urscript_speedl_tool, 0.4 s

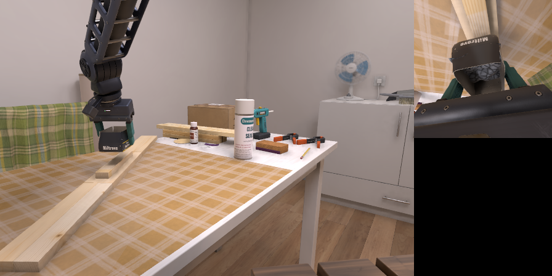R -260 174 784, 1 94 33, -100 0 2, 71. Camera 274, 0 21 98, 100 0 0

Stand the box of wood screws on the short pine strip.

speedl(in_tool([-0.002, 0.012, 0.036, 0.00, 0.00, 0.00]), a=5)
rq_move(103)
